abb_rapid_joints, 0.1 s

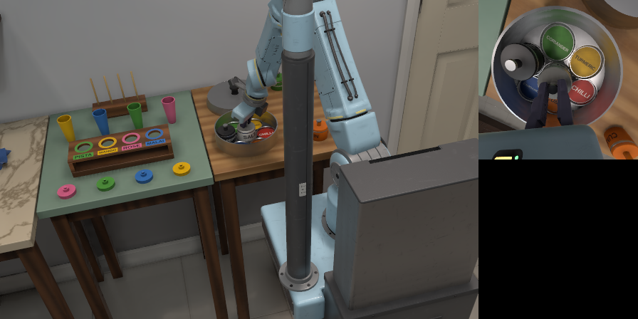R joints -11 30 9 124 21 10 131, 499 172 923, 25 22 -94, 67 -74 0, 14. Torso joints 535. Base. Camera -740 396 1798, 77 -12 -63, -21 -97 -8
MoveAbsJ [-11.4,30.3,8.6,124.0,20.8,10.3,130.8], vmax, fine, tool0;
g_MoveTo 14.5;
Set_torso [535.1];
Set_base [0.0,0.0,0.0];

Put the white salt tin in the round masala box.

MoveAbsJ [-11.4,30.4,8.7,124.0,20.8,10.1,130.8], vmax, fine, tool0;
g_MoveTo 27.7;
Set_base [0.0,-0.1,0.0];
